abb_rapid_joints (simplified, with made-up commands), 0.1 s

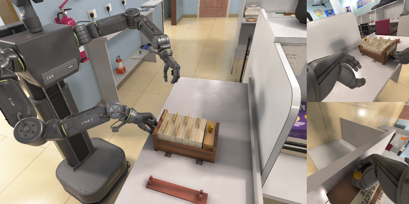R joints 52 19 -68 84 29 -44 -61, 637 13 24, 89 -10 -45, -9 92 -38, 15, tips 9 24 103, 21 48 104, 4 56 106, -8 34 52, -17 33 47. L joints 105 63 -117 97 100 -28 28, 585 247 140, 2 -43 -90, -99 15 -9, 28, tips 12 -19 104, 20 -59 105, 5 -59 106, -8 -34 55, -17 -32 50. Torso joints 707. Base. Camera 962 -442 598, -46 66 -59, 85 52 -8
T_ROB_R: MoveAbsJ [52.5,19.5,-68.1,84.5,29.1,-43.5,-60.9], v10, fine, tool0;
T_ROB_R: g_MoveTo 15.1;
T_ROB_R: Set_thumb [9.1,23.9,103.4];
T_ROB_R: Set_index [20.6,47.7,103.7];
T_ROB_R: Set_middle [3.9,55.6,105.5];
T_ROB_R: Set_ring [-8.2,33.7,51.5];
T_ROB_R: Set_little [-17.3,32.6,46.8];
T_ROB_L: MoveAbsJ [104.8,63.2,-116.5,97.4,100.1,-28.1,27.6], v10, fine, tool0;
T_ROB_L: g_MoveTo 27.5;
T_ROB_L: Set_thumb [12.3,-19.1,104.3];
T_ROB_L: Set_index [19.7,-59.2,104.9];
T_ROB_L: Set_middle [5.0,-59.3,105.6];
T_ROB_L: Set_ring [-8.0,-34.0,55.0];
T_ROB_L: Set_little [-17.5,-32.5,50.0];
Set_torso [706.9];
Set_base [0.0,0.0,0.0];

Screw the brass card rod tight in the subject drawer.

T_ROB_R: MoveAbsJ [49.3,23.4,-64.7,82.8,45.1,-25.8,-62.5], v200, fine, tool0;
T_ROB_R: g_MoveTo 0.1;
T_ROB_R: Set_thumb [15.9,43.5,96.9];
T_ROB_R: Set_index [18.0,41.5,101.9];
T_ROB_R: Set_middle [4.3,39.7,99.6];
T_ROB_R: Set_ring [-8.2,33.6,49.5];
T_ROB_R: Set_little [-17.3,32.6,45.0];
T_ROB_L: MoveAbsJ [104.7,63.3,-116.5,97.3,100.3,-28.1,27.3], v10, fine, tool0;
T_ROB_L: g_MoveTo 27.6;
T_ROB_L: Set_thumb [12.4,-18.4,104.2];
T_ROB_L: Set_index [19.7,-58.8,104.9];
T_ROB_L: Set_middle [5.0,-59.4,105.6];
T_ROB_L: Set_ring [-8.1,-33.9,54.7];
T_ROB_L: Set_little [-18.1,-32.5,49.3];
